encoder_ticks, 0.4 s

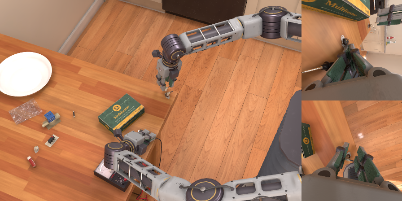R joints 66 25 -70 75 -120 89 83, 675 -121 60, 13 -3 -99, -60 -80 -5, 27. L joints 73 30 -102 51 152 -69 168, 651 113 18, -18 -81 -56, -5 -56 83, 0. Torso joints 415. Camera 301 874 1429, 23 -53 -82, -92 -39 -1
2797,2336,1248,2905,685,3058,2988,27,2882,2392,893,2630,3779,1262,3961,0,415

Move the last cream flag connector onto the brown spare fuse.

2793,2334,1245,2893,686,3052,2976,0,2868,2369,882,2596,3771,1260,3964,0,414
